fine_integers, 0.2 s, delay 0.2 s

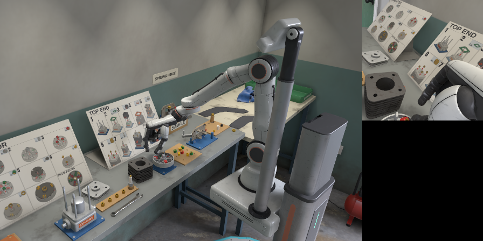R 506 261 87, -7 32 -95, 75 65 16, 10, tips 21 44 177, 22 89 179, 9 64 99, -14 56 88, -30 54 80. Base. Camera -522 1084 875, 64 -63 -43, -68 -73 5
50618,26067,8710,-11809,-26726,-3929,1049,2128,4428,17692,2223,8858,17858,861,6356,9927,-1353,5600,8826,-3020,5427,8040,0,0,0

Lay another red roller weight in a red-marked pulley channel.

50811,26144,8759,-11999,-27160,-3826,893,2113,4408,17690,2215,8758,17851,866,6164,10499,-1400,5588,9217,-2919,5422,8293,23,-1,1
